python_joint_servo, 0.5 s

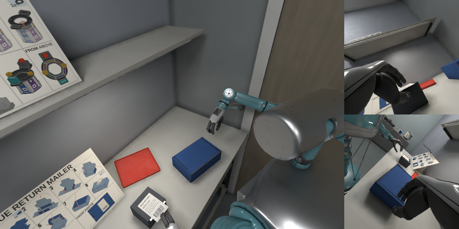R joints 71 40 -54 76 100 -84 -64, 540 -203 139, 0 3 -100, -4 100 3, 26, tips 15 26 124, 21 67 126, 4 67 125. L joints -42 -5 19 129 135 -26 -110, 328 275 82, 82 -21 -53, -56 -16 -81, 25, tips 15 -26 125, 21 -67 126, 4 -67 126. Torso joints 270. Base. Camera 18 421 881, 66 -43 -61, -59 -81 -6
right.servo_j([1.247, 0.696, -0.941, 1.329, 1.746, -1.460, -1.110])
right.gripper.move(0.026)
right.move_thumb(0.015, 0.026, 0.124)
right.move_index(0.021, 0.067, 0.126)
right.move_middle(0.004, 0.067, 0.125)
left.servo_j([-0.741, -0.083, 0.328, 2.255, 2.357, -0.458, -1.921])
left.gripper.move(0.025)
left.move_thumb(0.015, -0.026, 0.125)
left.move_index(0.021, -0.067, 0.126)
left.move_middle(0.004, -0.067, 0.126)
torso.move(0.270)
base.move(0.000, 0.000, 0.000)

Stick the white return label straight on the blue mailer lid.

right.servo_j([1.248, 0.694, -0.941, 1.327, 1.746, -1.461, -1.110])
right.move_thumb(0.015, 0.027, 0.125)
right.move_index(0.021, 0.068, 0.126)
right.move_middle(0.004, 0.067, 0.126)
left.servo_j([-0.717, -0.064, 0.312, 2.249, 2.383, -0.397, -1.949])
left.gripper.move(0.026)
